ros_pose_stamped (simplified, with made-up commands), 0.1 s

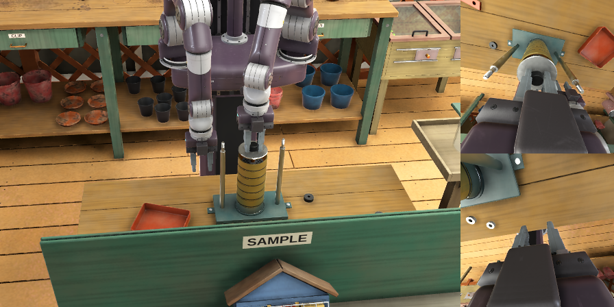R 289 -139 84, 0 1 -100, 1 -100 -1, 40. L 409 0 246, 1 -1 -100, 1 -100 1, 25. Base. Camera 1605 -217 1168, -78 10 -62, 11 99 2
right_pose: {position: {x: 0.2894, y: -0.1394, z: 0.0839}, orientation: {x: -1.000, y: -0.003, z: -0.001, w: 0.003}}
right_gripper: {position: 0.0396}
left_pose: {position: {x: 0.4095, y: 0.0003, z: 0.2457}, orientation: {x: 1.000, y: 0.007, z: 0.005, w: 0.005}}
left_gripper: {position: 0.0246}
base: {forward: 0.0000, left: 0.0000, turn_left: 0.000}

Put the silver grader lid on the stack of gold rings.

right_pose: {position: {x: 0.2894, y: -0.1395, z: 0.0839}, orientation: {x: -1.000, y: -0.003, z: -0.001, w: 0.002}}
left_pose: {position: {x: 0.4100, y: -0.0010, z: 0.2329}, orientation: {x: 1.000, y: 0.006, z: 0.006, w: 0.005}}
left_gripper: {position: 0.0155}
